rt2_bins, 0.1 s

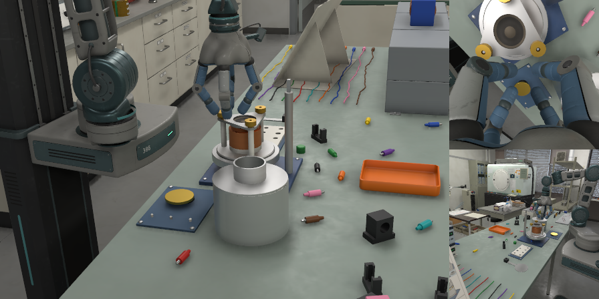R 410 -51 179, 0 0 -100, 34 -94 0, 36, tips 0 -26 157, 28 0 157, 0 28 157, -27 0 157. Base. Camera 904 -1099 567, -40 83 -39, 91 42 -4

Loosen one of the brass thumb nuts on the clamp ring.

0 123 135 128 129 130 103 210 128 131 127 124 128 126 128 125 126 132 128 126 128 128 128
